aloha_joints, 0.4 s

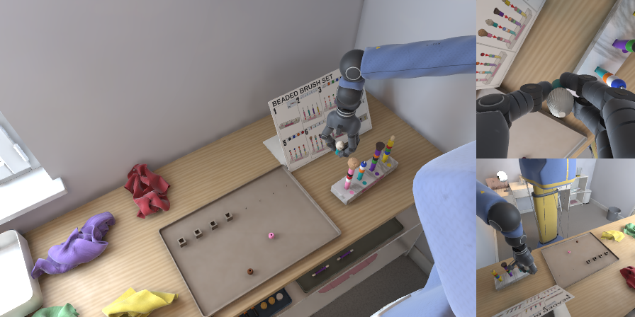R joints 86 71 -108 103 -70 -6 -81, 632 -571 162, -1 0 -100, -93 -36 1, 7, tips 0 -15 176, 15 14 178, -15 16 178. Torso joints 878. Base. Camera 133 215 1258, 50 -35 -79, -64 -77 -6
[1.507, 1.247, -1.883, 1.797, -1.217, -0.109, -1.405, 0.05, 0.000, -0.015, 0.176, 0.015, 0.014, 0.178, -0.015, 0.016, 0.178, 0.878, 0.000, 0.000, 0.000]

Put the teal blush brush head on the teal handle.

[1.546, 1.393, -1.888, 1.934, -1.276, -0.137, -1.696, 0.00, 0.000, -0.008, 0.173, 0.015, 0.010, 0.176, -0.015, 0.010, 0.176, 0.880, 0.000, 0.000, 0.000]
